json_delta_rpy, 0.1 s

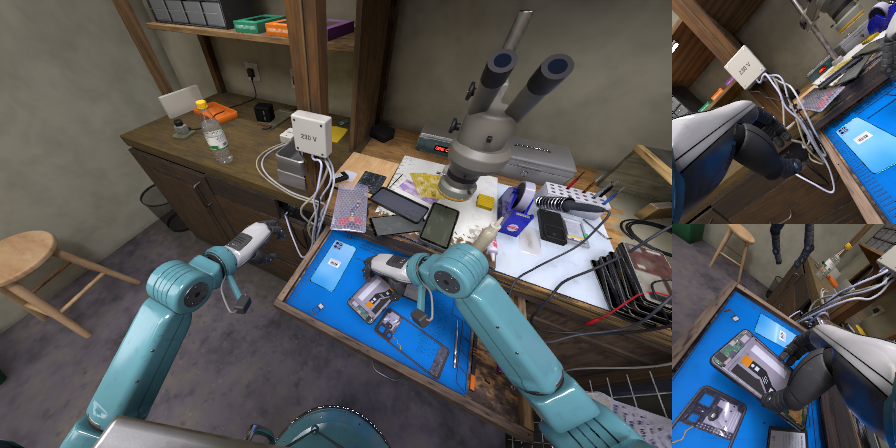R 455 -63 74, 1 1 -100, 62 79 2, 58, tips 15 9 124, 21 80 125, 4 83 125. L 492 200 137, 46 -18 -87, -84 23 -49, 32, tips 15 -23 125, 21 -70 125, 4 -70 125. Base. Camera 194 11 585, 65 9 -75, 14 -99 0

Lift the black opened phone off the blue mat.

{"right": {"position": {"x": -7.4, "y": -16.2, "z": 3.6}, "rotation": {"roll": 0.0, "pitch": 0.2, "yaw": -3.9}, "grip": 0.44}, "left": {"position": {"x": 1.4, "y": -16.7, "z": -1.9}, "rotation": {"roll": -1.7, "pitch": -3.5, "yaw": -0.6}}}
